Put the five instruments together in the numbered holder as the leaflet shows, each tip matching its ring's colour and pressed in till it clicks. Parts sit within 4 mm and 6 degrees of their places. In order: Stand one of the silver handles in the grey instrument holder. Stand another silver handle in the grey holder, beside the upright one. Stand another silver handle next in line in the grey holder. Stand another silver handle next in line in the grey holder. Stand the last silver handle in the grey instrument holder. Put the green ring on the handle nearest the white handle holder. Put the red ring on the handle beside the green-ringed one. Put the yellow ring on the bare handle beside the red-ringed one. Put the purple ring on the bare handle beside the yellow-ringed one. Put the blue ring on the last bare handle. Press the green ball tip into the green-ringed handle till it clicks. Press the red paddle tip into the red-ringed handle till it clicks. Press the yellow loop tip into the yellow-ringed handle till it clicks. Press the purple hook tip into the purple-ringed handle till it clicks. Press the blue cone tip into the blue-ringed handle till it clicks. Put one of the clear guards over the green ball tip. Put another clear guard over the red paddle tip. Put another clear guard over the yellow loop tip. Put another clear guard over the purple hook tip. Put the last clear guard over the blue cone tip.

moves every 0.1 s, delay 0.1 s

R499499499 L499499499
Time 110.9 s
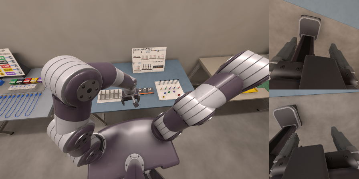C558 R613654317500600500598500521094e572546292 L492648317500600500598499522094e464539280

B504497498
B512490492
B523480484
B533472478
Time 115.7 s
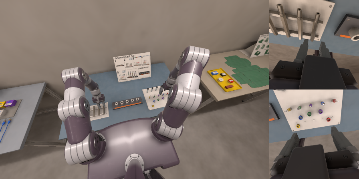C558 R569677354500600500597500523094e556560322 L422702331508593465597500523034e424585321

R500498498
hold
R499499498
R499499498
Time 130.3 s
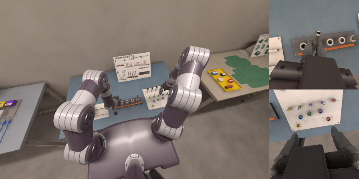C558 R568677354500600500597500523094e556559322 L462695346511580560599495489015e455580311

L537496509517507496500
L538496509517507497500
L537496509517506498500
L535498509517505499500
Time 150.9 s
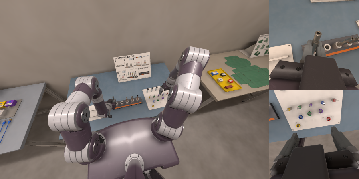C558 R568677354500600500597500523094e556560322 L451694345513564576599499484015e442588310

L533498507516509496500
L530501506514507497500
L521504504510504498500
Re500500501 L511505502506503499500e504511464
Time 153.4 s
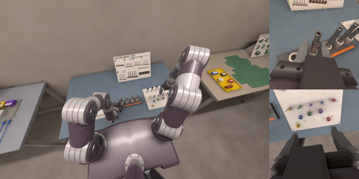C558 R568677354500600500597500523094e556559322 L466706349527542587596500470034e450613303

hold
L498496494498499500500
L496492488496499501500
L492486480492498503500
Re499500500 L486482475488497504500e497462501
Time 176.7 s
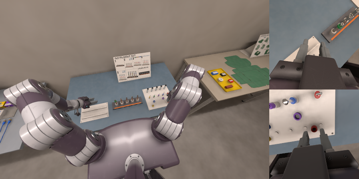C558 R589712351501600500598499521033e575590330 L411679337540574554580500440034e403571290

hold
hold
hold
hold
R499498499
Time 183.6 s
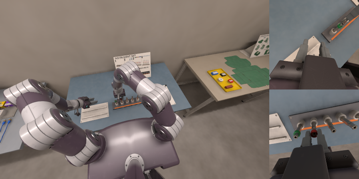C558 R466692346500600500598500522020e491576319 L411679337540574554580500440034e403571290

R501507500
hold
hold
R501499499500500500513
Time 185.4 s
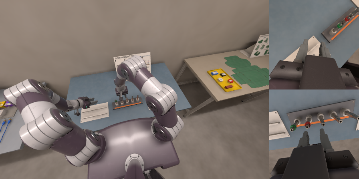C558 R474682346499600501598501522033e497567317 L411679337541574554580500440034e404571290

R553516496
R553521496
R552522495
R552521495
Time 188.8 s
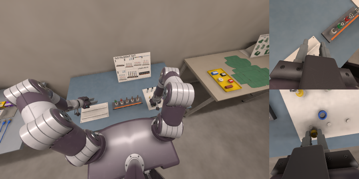C558 R546717340500600501598499522020e544591329 L411679337540574554580500440034e403571290

R473465503
R464469503
R458473504
R455477504
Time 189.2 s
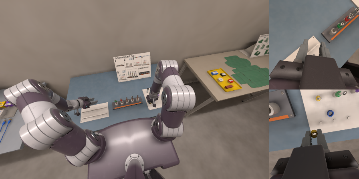C558 R535702342501600502598499522020e535577327 L411679337540574554580500440034e403571290

R453480504499500501500
R452481504
R451483505
R451484506
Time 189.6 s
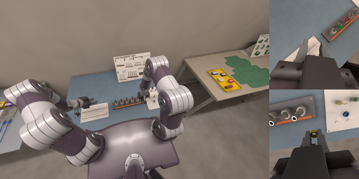C558 R515693344501600501598499521020e521570322 L411679337540574554580500440034e403571290

R451484506
R452485505
R455487505e476497498 Le501500500
R459489504
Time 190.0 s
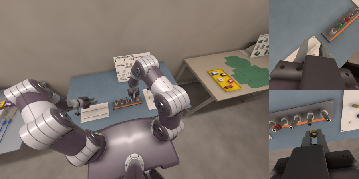C558 R494686347501600501598499521020e509568318 L411679337540574554580500440034e403571290

R471494503
R483498501
R492499500
hold
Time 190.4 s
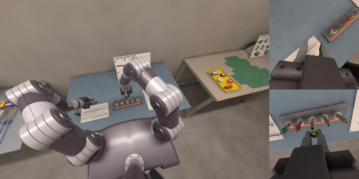C558 R480684349500600501598500521020e502569318 L411680337541574554580500440034e404572290

hold
hold
R501504500
R502509500
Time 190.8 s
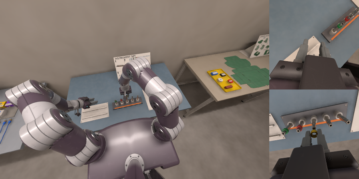C558 R479684349500600501598500521020e502569318 L411680337540574554580500440034e403572290

R502512500
R501513500
R501511500
R501508499
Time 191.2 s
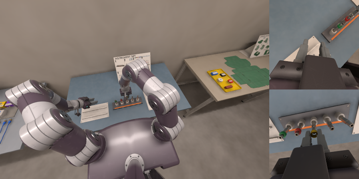C558 R479690349500600500598500521020e501573320 L411680337540574554580500440034e403572289

R501509499
R501512499
R501512499
R502510499
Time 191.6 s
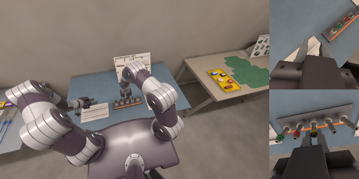C558 R479695349500600500598500521020e499577321 L411680337540574554580500440034e403572290

R502505499
hold
hold
R501500499500500500513
hold
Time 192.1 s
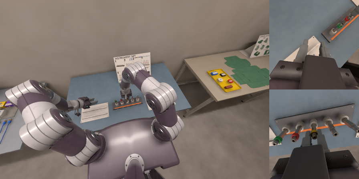C558 R479697349500600501598500521020e499579322 L411680337540574554580500440034e403572290

hold
hold
hold
hold
R501492500
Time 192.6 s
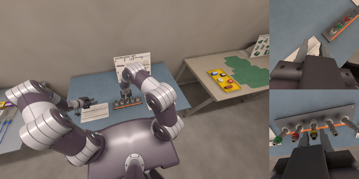C558 R479697349500600501598500521033e499579322 L411680337540574554580500440034e403572289

R501484500
R504472500
R511464500
R526469502
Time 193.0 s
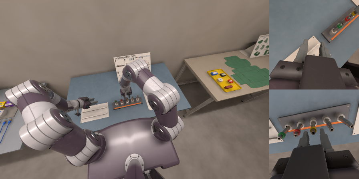C558 R481688349500600501598500521033e501573320 L411680337541574554580500440034e404572289

R541480504
R548495506
R551507507
R551513506
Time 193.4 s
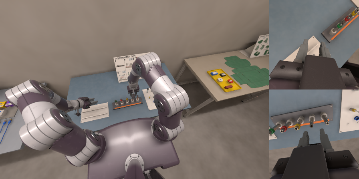C558 R498682352499600501598501521033e511565320 L411680337541574554580500440034e403572290

R552515505
R552515505
R551515505
R551515505
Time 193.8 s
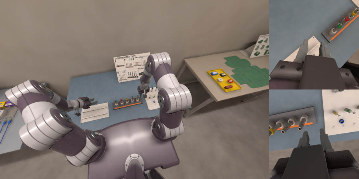C558 R520689354499600500598501522033e524568325 L411680337541574554580500440034e403572289

R551515506
R551515506
R552515506
R551515505
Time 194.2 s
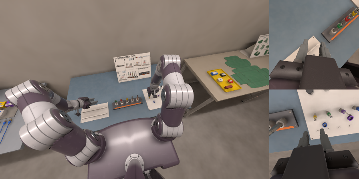C558 R541696357499600500598501522033e538573330 L411680337540574554580500440034e403572289

R551516505
R551517506
R550518505
R544520505
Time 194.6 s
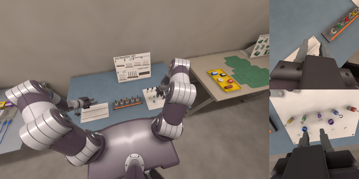C558 R563703359499600500598501522033e554581332 L411680337540574554580500440034e403572289

R537522504
R524519502
R512515500
hold
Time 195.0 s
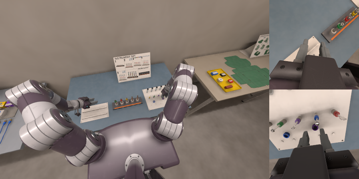C558 R576712361499600500598500521033e564591333 L411680337540574554580500440034e403572289

R501501499
hold
R500500499
hold
R500503499
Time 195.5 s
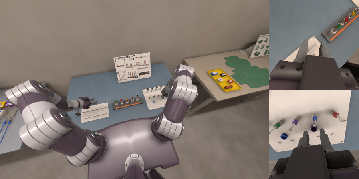C558 R577713361500600501598500521033e565593334 L411680337540574554580500440034e403572289

R500506500
R500511500
R500515500
R500514499
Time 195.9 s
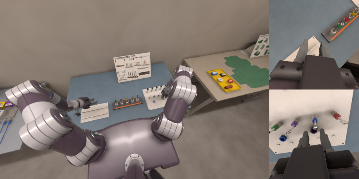C558 R577716361500600500598500521033e565596335 L411680337540574554580500440034e403572289

R500508500
R500503499
hold
R500499499
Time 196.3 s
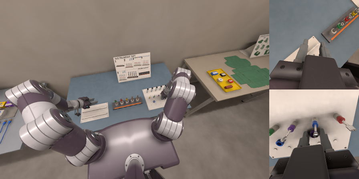C558 R577721361500600500598500521033e565600335 L411680337540574554580500440034e403572289

R500499500500500500467
hold
R500499499
hold
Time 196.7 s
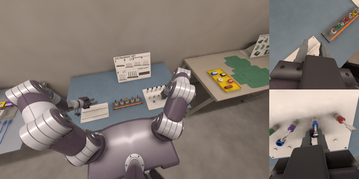C558 R577721361500600500598500521020e565600335 L411680337540574554580500440034e403572289

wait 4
R499499499
hold
hold
hold
R500492499
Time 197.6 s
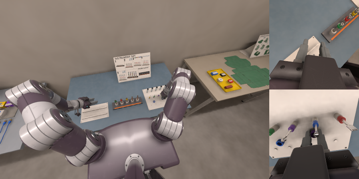C558 R577721361500600500598500521020e565600335 L411680337540574554580500440034e403572289

R498484499
R490473498
R481464497
R469463495
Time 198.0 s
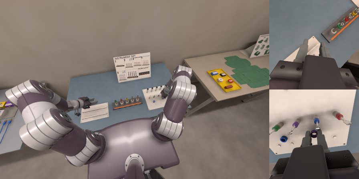C558 R575714361501600501598499521020e563594334 L411680337540574554580500440034e403572289

R459468494
R453475493
R450480493
R449483493
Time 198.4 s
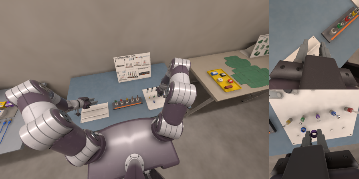C558 R559700359501600501598499521020e552580332 L411680337540574554580500440034e403572290

R448485492
R447486492
R447486493
R449486493
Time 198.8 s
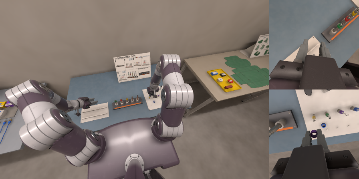C558 R536694357501600501598499521020e536572329 L411680337540574554580500440034e403572289

R448486493
R448487492
R448487493
R451488494
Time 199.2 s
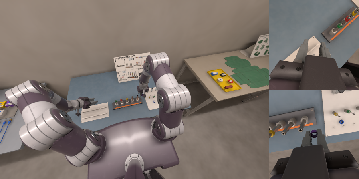C558 R513688354501600501598499521020e521568325 L411680337540574554580500440034e403572289

R456491494
R468495495
R481499497
R492500498
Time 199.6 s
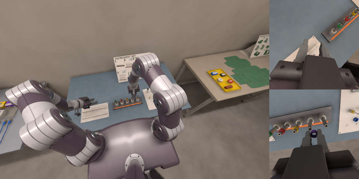C558 R495684352501600501598499521020e511567321 L411680337540574554580500440034e404572290

R498500499
hold
hold
hold
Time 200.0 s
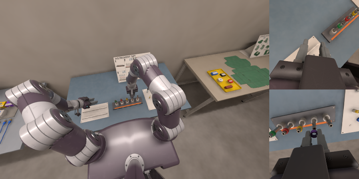C558 R492684352500600500598500521020e509567321 L411680337540574554580500440034e403572290

hold
hold
R502499500
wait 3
R501504499
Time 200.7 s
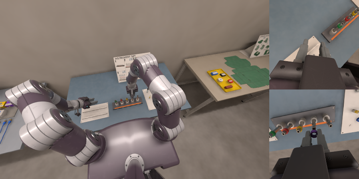C558 R493684352500600500598500521020e509567321 L411680337540574554580500440034e403572290

R501509498
R501512498
R502513499
R502511499
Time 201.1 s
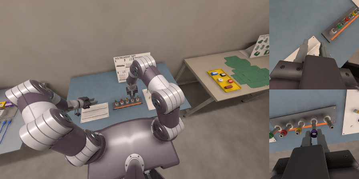C558 R493690352500600500598500521020e508571323 L411680337540574554580500440034e403572290

R501508499
R501509499
R501512499
R501512499
